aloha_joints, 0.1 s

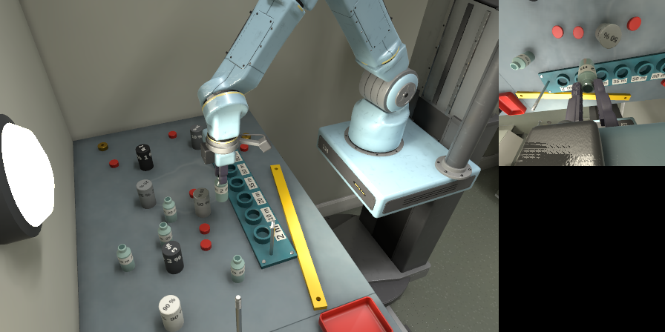R joints -9 32 2 108 -14 43 0, 546 94 163, 5 0 -100, 4 -100 0, 17. Torso joints 501. Camera 710 698 736, -27 -71 -65, -94 35 0
[-0.162, 0.554, 0.043, 1.888, -0.247, 0.751, 0.008, 0.23, 0.501]

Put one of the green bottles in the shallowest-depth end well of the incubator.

[-0.274, 0.522, 0.031, 1.970, -0.230, 0.697, 0.143, 0.17, 0.501]
